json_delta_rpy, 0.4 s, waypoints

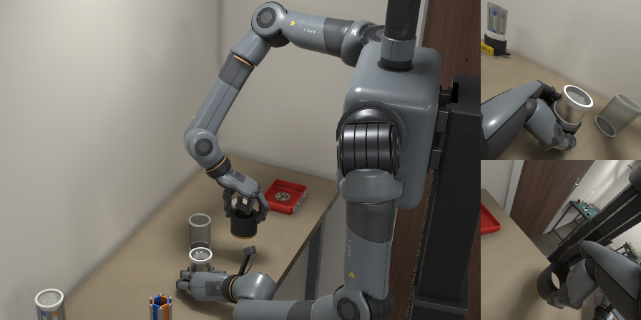R 376 -128 141, -2 1 -100, -100 -8 1, 59, tips 16 10 124, 27 85 125, 6 86 125, -14 42 56. L 448 -1 23, 38 -77 -51, -90 -44 0, 63, tips 17 -6 124, 27 -85 125, 6 -86 125, -13 -40 67. Camera 0 1388 1198, 22 -84 -50, -96 -26 3

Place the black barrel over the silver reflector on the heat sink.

{"right": {"position": {"x": 18.1, "y": 30.0, "z": 28.1}, "rotation": {"roll": 0.2, "pitch": -0.2, "yaw": 17.1}, "grip": 0.46, "thumb": {"thumb_x": 4.0, "thumb_y": 36.1, "thumb_z": -8.0}, "index": {"index_x": -1.0, "index_y": -19.2, "index_z": -2.1}, "middle": {"middle_x": 0.0, "middle_y": -18.0, "middle_z": -3.9}, "ring": {"ring_x": 0.1, "ring_y": 0.0, "ring_z": -0.1}}, "left": {"position": {"x": -0.3, "y": 0.3, "z": 0.1}, "grip": 0.48, "thumb": {"thumb_x": 1.9, "thumb_y": -39.1, "thumb_z": -7.0}, "index": {"index_x": -0.8, "index_y": 16.4, "index_z": -0.9}, "middle": {"middle_x": 0.0, "middle_y": 16.8, "middle_z": -3.6}, "ring": {"ring_x": 0.0, "ring_y": 0.0, "ring_z": -3.0}}}
